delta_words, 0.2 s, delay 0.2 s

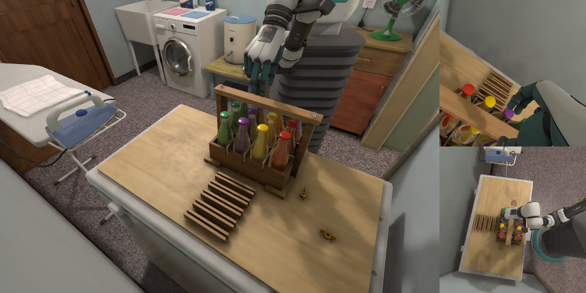R 113 285 515, 3 100 -1, -57 1 -82, 43, tips 15 18 125, 23 76 125, 6 76 125, -10 41 66, -21 39 60. Base. Camera 1425, -2 70 71, 100 3 0

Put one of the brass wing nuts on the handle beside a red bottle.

R right 0 open 53t500470498i498527500m498530500r496563556l492557547 B500500500
